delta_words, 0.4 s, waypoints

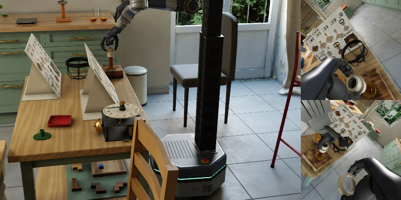R -166 485 2585, 0 100 0, -89 0 -46, 53, tips 14 10 124, 24 78 125, 6 78 125, -10 43 56, -22 42 50. L -233 603 2379, 1 100 1, 95 -1 32, 47, tips 15 -16 124, 23 -78 125, 6 -78 125, -10 -40 66, -21 -39 60. Base. Camera 1576, 0 36 93, 100 -1 0

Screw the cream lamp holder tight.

R away 1 close 15t503524496i498489498m500489497r500500500l501499500 L right 1 down 1 away 1 tipnear 1 ccw 34 open 1t499500500i500500500m500500500r500500499l500500499 B500500500
